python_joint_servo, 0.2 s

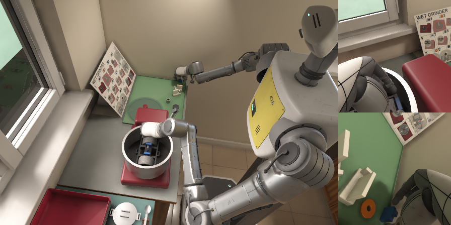R joints -14 53 -17 82 2 -33 40, 413 -700 34, -8 -40 -91, 98 -19 0, 23, tips 14 23 134, 17 79 136, 7 47 80, -11 43 71. L joints 27 16 -60 113 1 -79 83, 526 -78 211, 0 -39 -92, -100 -2 1, 22, tips 14 -24 134, 16 -78 135, 7 -47 80, -11 -43 71. Torso joints 900. Base. Camera 433 550 1101, 2 -65 -76, -99 -12 8
right.servo_j([-0.240, 0.929, -0.290, 1.424, 0.036, -0.578, 0.704])
right.gripper.move(0.023)
right.move_thumb(0.014, 0.023, 0.134)
right.move_index(0.017, 0.079, 0.136)
right.move_middle(0.007, 0.047, 0.080)
right.move_ring(-0.011, 0.043, 0.071)
left.servo_j([0.480, 0.279, -1.047, 1.968, 0.025, -1.383, 1.456])
left.gripper.move(0.022)
left.move_thumb(0.014, -0.024, 0.134)
left.move_index(0.016, -0.078, 0.135)
left.move_middle(0.007, -0.047, 0.080)
left.move_ring(-0.011, -0.043, 0.071)
torso.move(0.900)
base.move(0.000, 0.000, 0.000)

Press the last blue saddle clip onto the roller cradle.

right.servo_j([-0.241, 0.928, -0.288, 1.424, 0.033, -0.577, 0.704])
right.move_index(0.017, 0.078, 0.136)
right.move_middle(0.007, 0.047, 0.081)
right.move_ring(-0.011, 0.044, 0.071)
